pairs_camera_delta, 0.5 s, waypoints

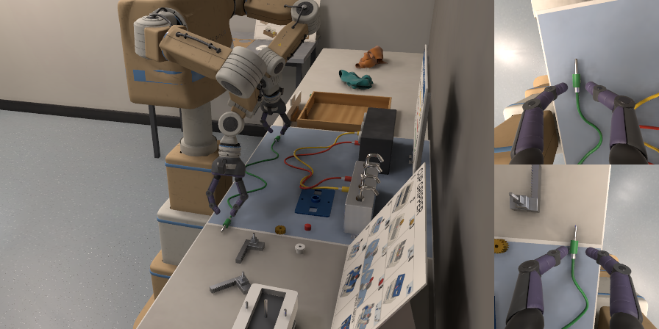R -59 124 1378, -8 99 12, -97 -10 23, 28, tips 0 -22 146, 0 22 147. L 107 -125 1851, 14 70 70, 92 17 -36, 28, tips 0 22 146, 0 -22 147. Base. Camera 1647, -2 -89 -46

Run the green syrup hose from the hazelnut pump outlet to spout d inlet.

R: position x=+2 y=-1 z=+2 rotation rx=+0.1 ry=-0.1 rz=+0.0 grip=+1 thumb thumb_x=+0 thumb_y=+0 thumb_z=+0 index index_x=+0 index_y=+0 index_z=+0 | L: position x=+1 y=+0 z=+1 rotation rx=-0.1 ry=+0.1 rz=+0.1 grip=+1 thumb thumb_x=+0 thumb_y=+0 thumb_z=+0 index index_x=+0 index_y=+0 index_z=+0 | base forward=+0 left=+0 turn_left=+0.0
